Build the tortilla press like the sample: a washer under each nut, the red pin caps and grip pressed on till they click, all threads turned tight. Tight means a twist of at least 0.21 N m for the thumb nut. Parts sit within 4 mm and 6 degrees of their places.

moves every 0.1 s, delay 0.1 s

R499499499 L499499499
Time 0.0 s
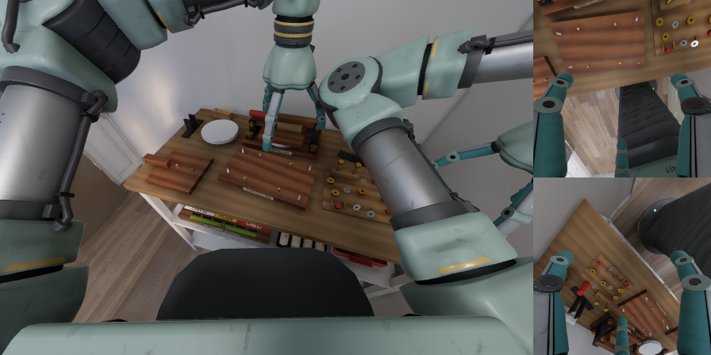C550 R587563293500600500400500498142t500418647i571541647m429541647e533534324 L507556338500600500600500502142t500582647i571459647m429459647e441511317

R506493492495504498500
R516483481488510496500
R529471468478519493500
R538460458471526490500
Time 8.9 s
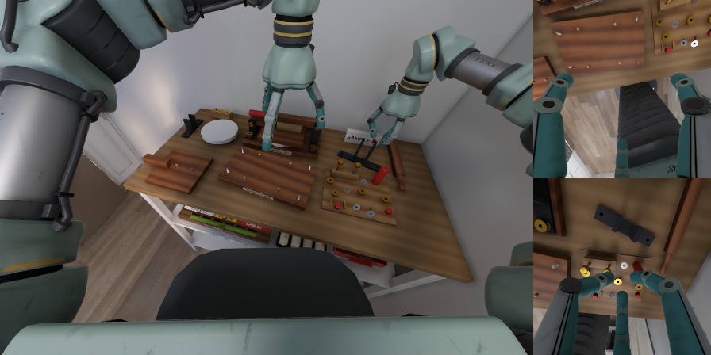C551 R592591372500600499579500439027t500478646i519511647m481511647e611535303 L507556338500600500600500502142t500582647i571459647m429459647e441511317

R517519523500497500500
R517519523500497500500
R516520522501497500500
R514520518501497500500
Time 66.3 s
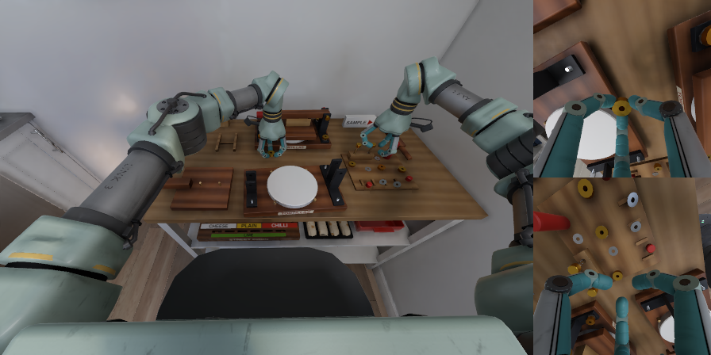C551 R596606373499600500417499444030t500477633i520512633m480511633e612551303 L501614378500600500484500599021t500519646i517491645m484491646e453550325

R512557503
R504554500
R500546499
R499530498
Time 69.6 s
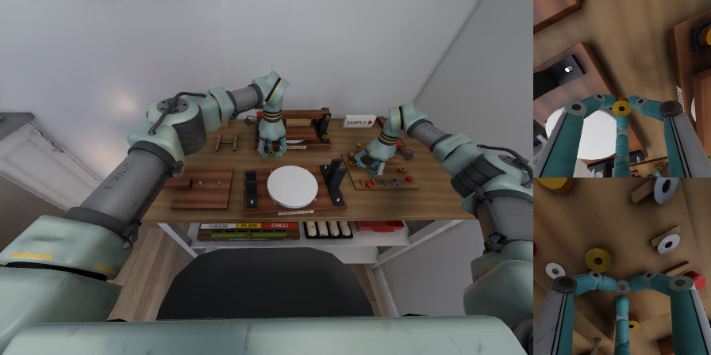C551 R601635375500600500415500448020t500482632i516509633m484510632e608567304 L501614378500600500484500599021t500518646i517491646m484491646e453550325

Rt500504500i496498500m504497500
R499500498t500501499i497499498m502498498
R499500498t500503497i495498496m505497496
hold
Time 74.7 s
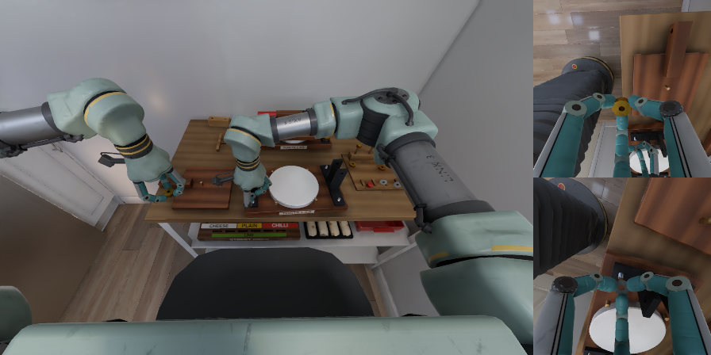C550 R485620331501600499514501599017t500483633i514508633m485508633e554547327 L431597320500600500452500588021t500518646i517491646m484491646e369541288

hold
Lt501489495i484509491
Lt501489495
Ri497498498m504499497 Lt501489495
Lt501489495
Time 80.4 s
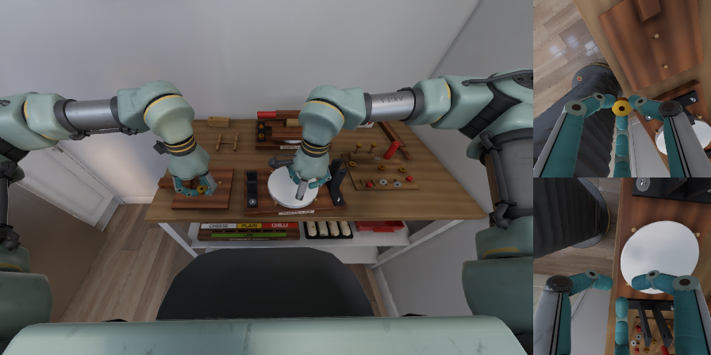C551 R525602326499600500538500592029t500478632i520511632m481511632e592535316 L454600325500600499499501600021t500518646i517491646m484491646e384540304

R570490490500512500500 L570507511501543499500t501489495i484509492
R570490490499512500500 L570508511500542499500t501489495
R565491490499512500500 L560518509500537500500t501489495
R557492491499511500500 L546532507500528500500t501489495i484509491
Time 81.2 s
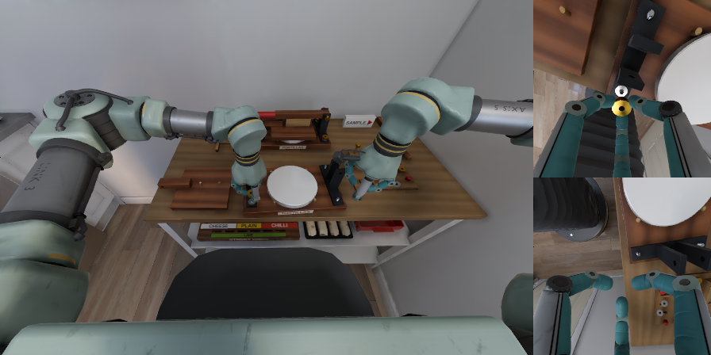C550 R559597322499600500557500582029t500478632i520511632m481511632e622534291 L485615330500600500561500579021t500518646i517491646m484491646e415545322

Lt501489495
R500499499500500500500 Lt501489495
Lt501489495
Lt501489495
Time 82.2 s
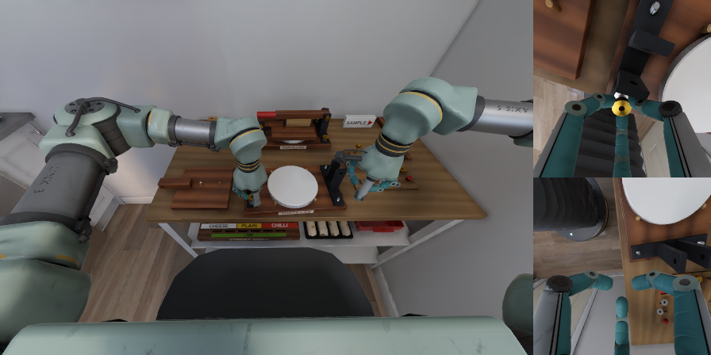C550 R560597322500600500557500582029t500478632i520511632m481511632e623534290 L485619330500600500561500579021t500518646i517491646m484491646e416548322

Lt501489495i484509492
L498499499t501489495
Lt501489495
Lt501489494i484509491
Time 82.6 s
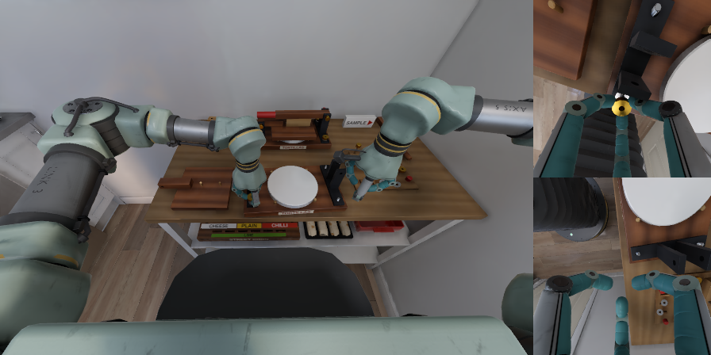C550 R560597322500600500557500582029t500478632i520511632m481511632e622534290 L485618330500600500561500579021t500518646i517491646m484491646e416548322

Lt501489494
L499500499t501489494
L499502499499500500500t501489495
L500504500t501489495
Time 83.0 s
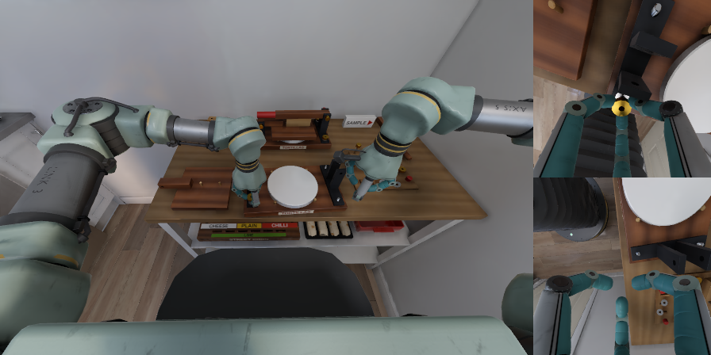C550 R560597322500600500557500582029t500478632i520511632m481511632e622534290 L484619330500600500561500579021t500518645i517491646m484491646e415548322

L500505499t501489495
L500505499t501489495
L499505499t501489495
L499505499t501489495
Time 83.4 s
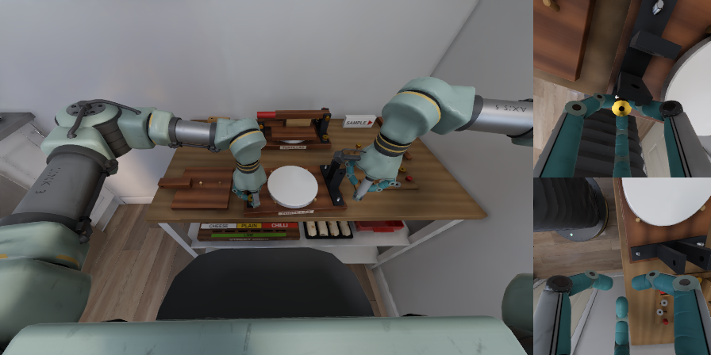C550 R560597322500600500557500582029t500478632i520511632m481511632e622534290 L485620331500600499561501579021t500518645i517491646m484491646e416550322

L499505499t501489495i484508492
Lt501489495
L499499499t501489495
Lt501489495i485508492
Lt501489495
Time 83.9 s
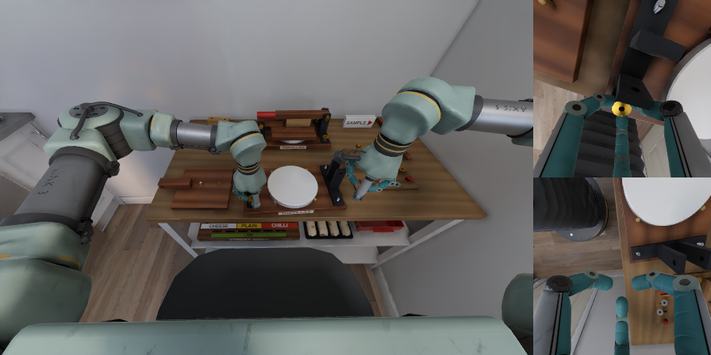C550 R560597322500600500557500582029t500478632i520511632m481511632e622534291 L485622331500600499561500579021t500518646i517491646m484491646e416551322

L499499498t501489495i484509492
Lt501489495
Lt501489495
Lt501488495i482510490m515507492
L499499498500510500500t501478488i471516479m527514481
L499499498500524500500t501467478i460522463m538521465
L499499498500537500500t501467476i459523461m539521463
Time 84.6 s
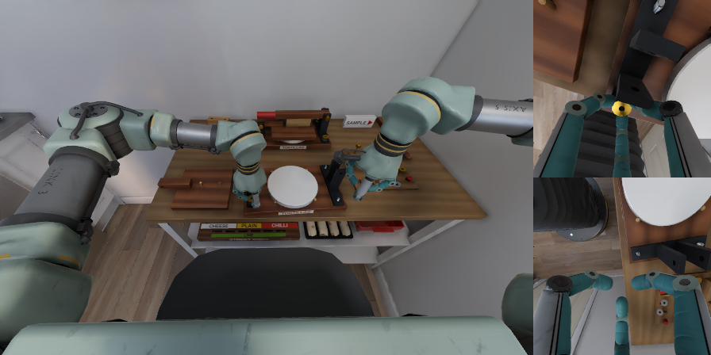C550 R559597322500600500557500582029t500478632i520511632m481511632e622534290 L485621331500600499562501578020t500518646i516491646m485491646e416550322

L499499497500544500500t501470480i462522467m536519470
L498499497501542500500t501486493i481512488m519509489
L497499497501536500500t500501500i500501500m500499500
L496499497502525500500t500503500i502500500m499499500
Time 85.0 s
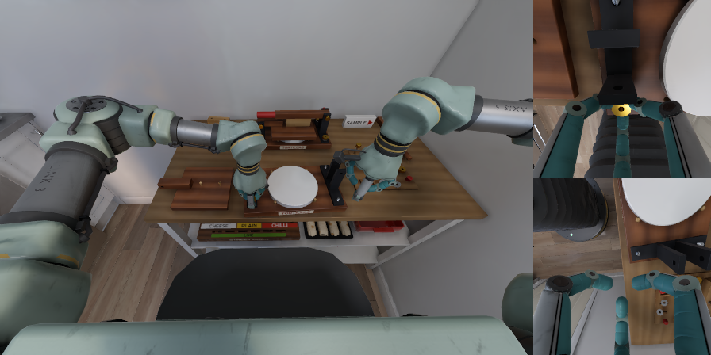C551 R559597322500600500557500582029t500478632i520511632m481511632e622534290 L485622330500600499588501547019t500517645i516490645m485493645e417547322

L496499497502516500500t500503500i502499500m497498500
L495499497503509500500t500503500i503498500m497498500
L495498497503506500500t500509500i508495500m491494500
L494498498503504500500t500510501i507495501m492494501
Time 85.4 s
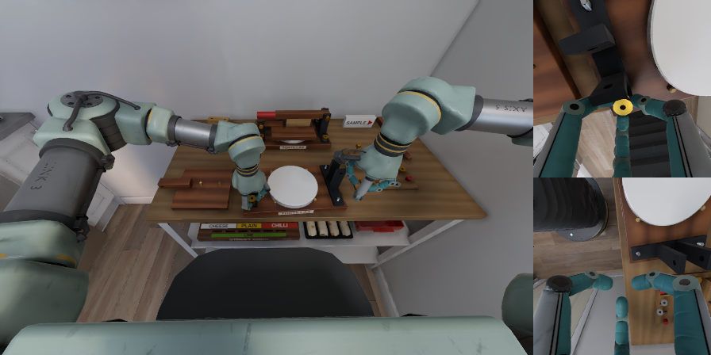C550 R559597322500600500557500582029t500478632i520511632m481511632e622534290 L484622330499600502596500526027t500523646i519490646m482491645e416545322

L494498498503504500500t500509501i506496501m493495501
L495498498503504500500t500503501
L495498498504503500500t500499500
L494498494503503500500
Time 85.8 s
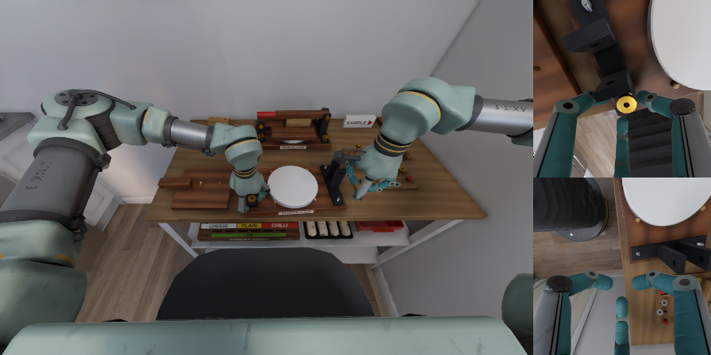C550 R560597322500600500557500582029t500478632i520511632m481511632e622534290 L482621330500600505598499522046t500533647i526485647m474485646e415544322

L492499487
L489499482
L485500480
L480499485
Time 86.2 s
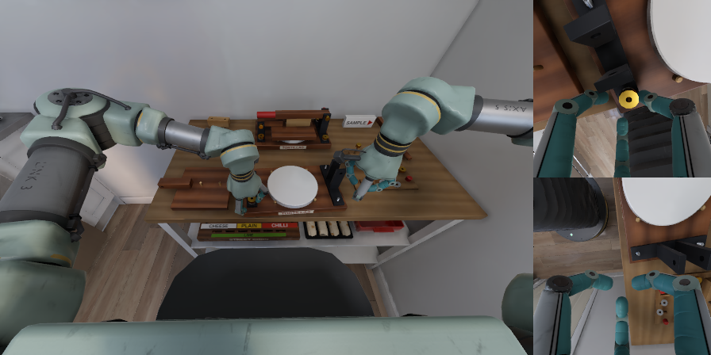C550 R559597322500600500557500582029t500478632i520511632m481511632e622534290 L481621327500600508598499519047t500534647i526485647m474485646e413544321

L476499492t500496499
L477499502t500496499
L481499511
L488499518t500499500
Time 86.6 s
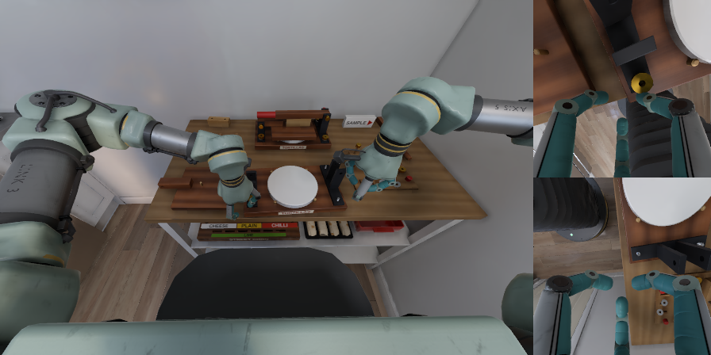C550 R559597322500600500557500582029t500478632i520511632m481511632e622534291 L475621324500600507598499519045t500531646i526485647m474485646e407543319

L495499522t500501500
L504499521t500502501
L512499518t500503501
L518499511t500505501
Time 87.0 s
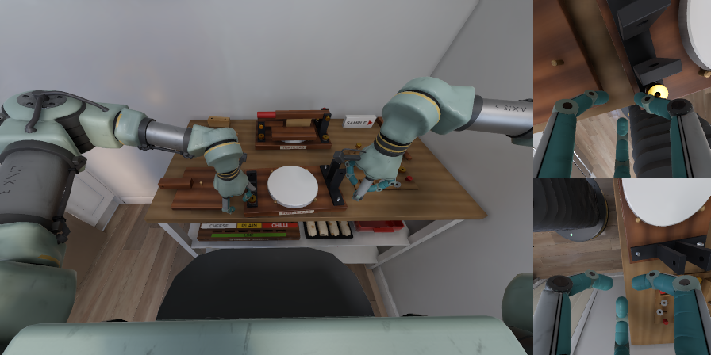C550 R560597322500600500557500582029t500478632i520511632m481511632e623534291 L472621330500600507598499519043t500528646i526485647m474485646e405543318

L522500502
L521500492t500508502
L519499484t500509502
L514499477t500509502
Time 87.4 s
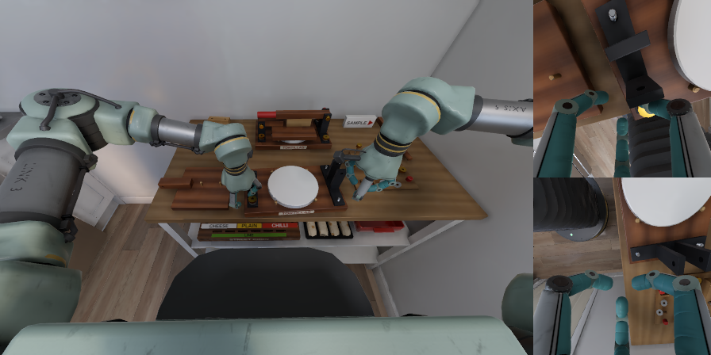C551 R560597322500600500557500582029t500478632i520511632m481511632e623534290 L477621333500600508598499520043t500527645i526485647m474485646e411543320

L508499475
L499499476t500502501
L490500478t500498500
L482500484t500495500
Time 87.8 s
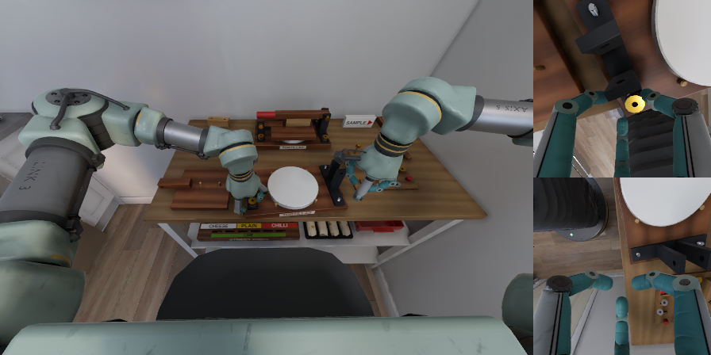C550 R559597322500600500557500582029t500478632i520511632m481511632e622534290 L480621328500600508598499519050t500539648i526485647m474485646e413543321

L476500490t500492499
L474500500t500488498
L475500511t500483497
L482500520t500482496
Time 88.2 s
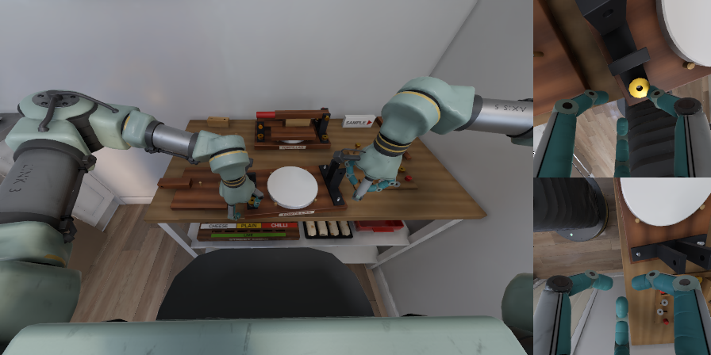C550 R559597322500600500557500582029t500478632i520511632m481511632e622534291 L475621324500600507598498518053t500543649i526485647m474485646e407543319

L492500525t500488497
L504500523t500496499
L513499517t500503501
L518498509t500506501
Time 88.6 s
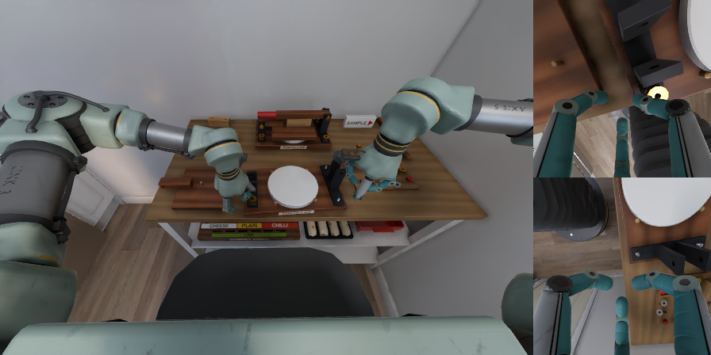C550 R560597322500600500557500582029t500478632i520511632m481511632e623534290 L472622331500600507598499519041t500524645i526485647m474485646e406543318

L520498500t500506501
L520499492t500508502
L518499485t500509502
L513499483t500509502
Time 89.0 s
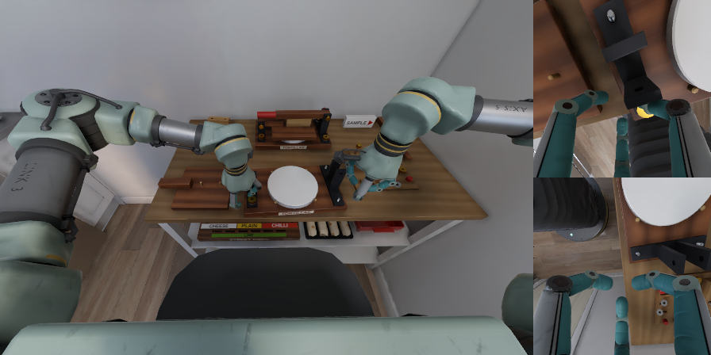C551 R560597322500600500557500582029t500478632i520511632m481511632e623534290 L477622333499600508598499520042t500525645i526485647m474485646e411543320

L507499486t500507502
L502499491t500502501
L499499495500500500500t500499500
Lt500497500
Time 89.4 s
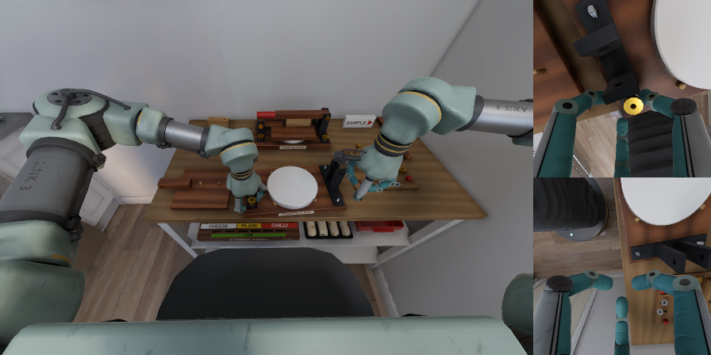C550 R559597322500600500557500582029t500478632i520511632m481511632e622534290 L480622330500600507598499519049t500536648i526485647m474485646e413544321

Lt500496499
hold
L500499493t500495499
L500498486500499500500t500494499
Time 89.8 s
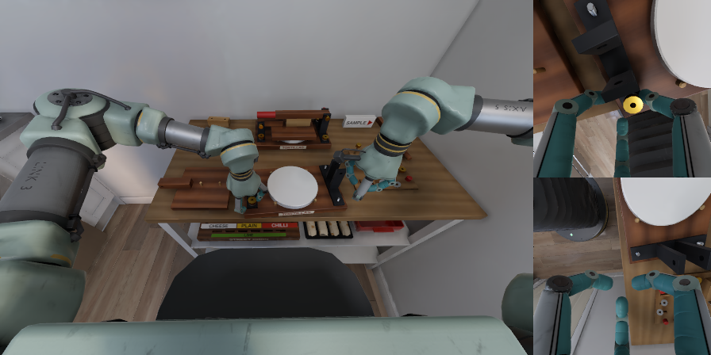C550 R559597322500600500557500582029t500478632i520511632m481511632e622534290 L481622329500600507598499519048t500536648i526485647m474485646e413544321

L496498481t500493498
L489498480499499500500
L482499484t500493498
L476499491t500493498
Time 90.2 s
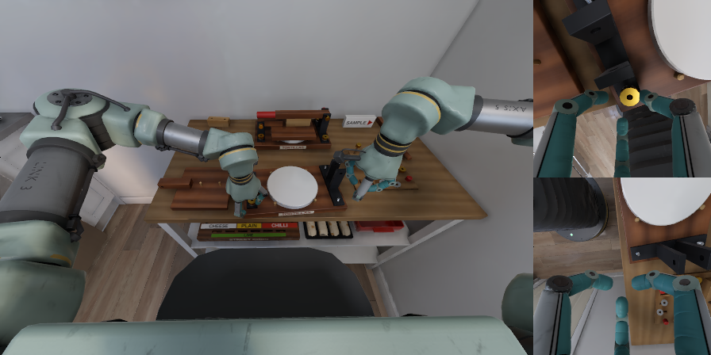C550 R559597322500600500557500582029t500478632i520511632m481511632e622534290 L480621325500600507598499520047t500534647i526485647m474485646e412544321

L475499501t500492498
L478499512
L486499520
L494499523t500503501
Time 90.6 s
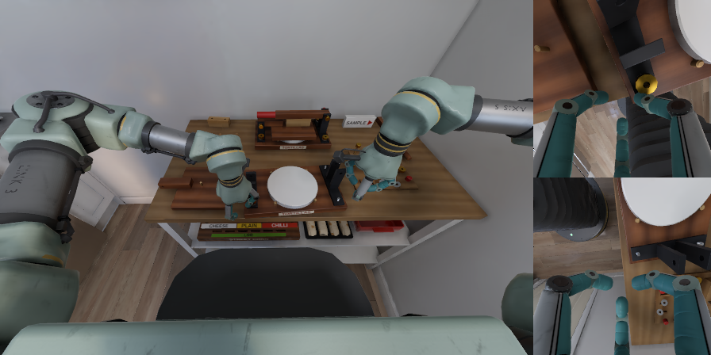C550 R559597322500600500557500582029t500478632i520511632m481511632e622534291 L474622325500600507598499520043t500527645i526485647m474485646e406543319

L503499521t500504501
L511499518t500504501
L518499510t500504501
L521499502t500503501
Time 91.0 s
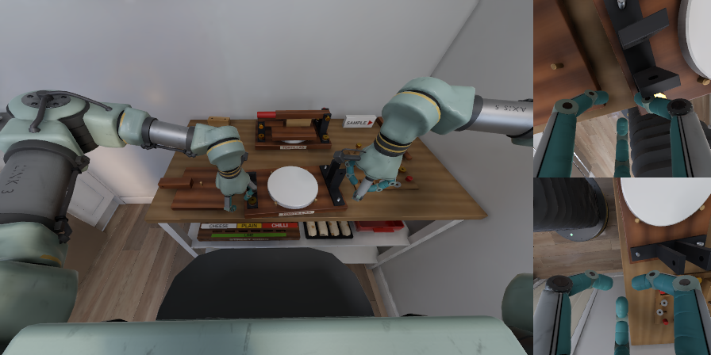C550 R560597322500600500557500582029t500478632i520511632m481511632e623534290 L473622331499600506598499520044t500529646i526485647m474485646e407543318

L520499493t500505501
L518499485
L512499480t500505501
L506499476t500502501
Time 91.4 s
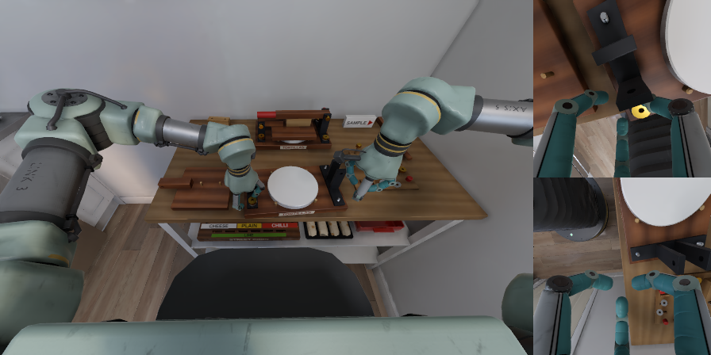C551 R560597322500600500557500582029t500478632i520511632m481511632e623534290 L479622332500600507598499521046t500532646i526485647m474485646e412543320

L497499476
L489499478t500497500
L481499485t500497499
L476500492t500495499
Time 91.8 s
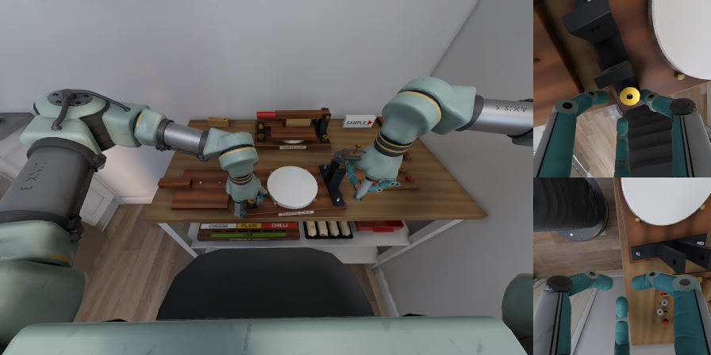C550 R559597322500600500557500582029t500478632i520511632m481511632e622534290 L480621325500600507598499520048t500536648i526485647m474485646e412544321

L476499502t500495499
L479499512t500494499
L486499520t500495499
L493499525
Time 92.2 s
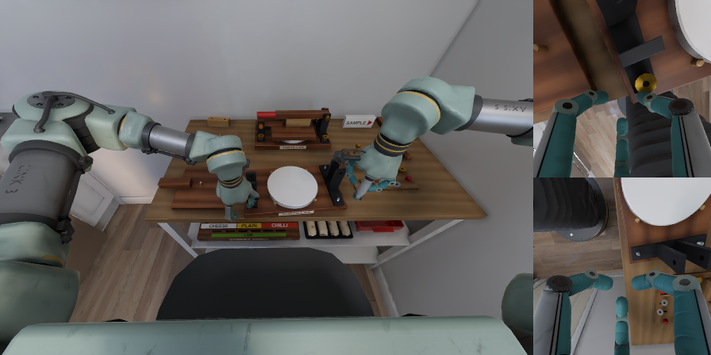C550 R559597322500600500557500582029t500478632i520511632m481511632e622534291 L474622324500600506598499520045t500531647i526485647m474485646e406544319

L503499524
L512499519t500502500
L519499511t500503500
L521499501
